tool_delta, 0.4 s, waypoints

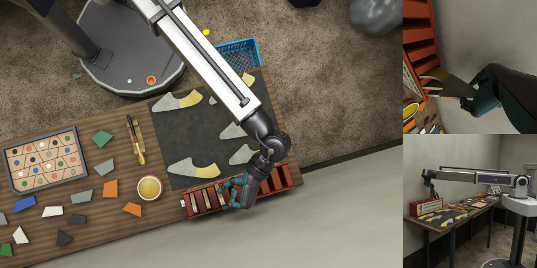R 57 1077 -83, -84 51 -19, 32 18 -93, 10, tips 18 31 121, 15 78 123, 7 33 70, -8 28 65, -16 31 57. Base. Camera 2144, 0 100 9, 100 0 0

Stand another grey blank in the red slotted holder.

R553516532500501500490t500513496i502486499m500500500r500500498l501500501 B500500500
